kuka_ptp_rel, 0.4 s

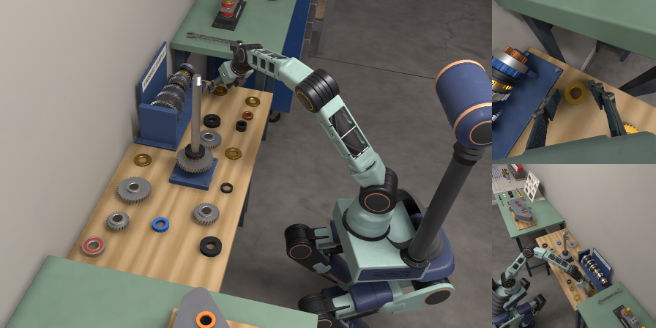R joints 22 37 -45 83 33 35 -10, 445 -573 26, 25 -53 -81, -90 -44 0, 68. Torso joints 13. Base. Camera 639 1014 1136, -15 -72 -68, -99 12 9

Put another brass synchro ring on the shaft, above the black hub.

PTP_REL {A1 -0.02, A2 -0.02, A3 -0.03, A4 -0.05, A5 -0.04, A6 0.05, A7 0.04}
GRIP(42.2)
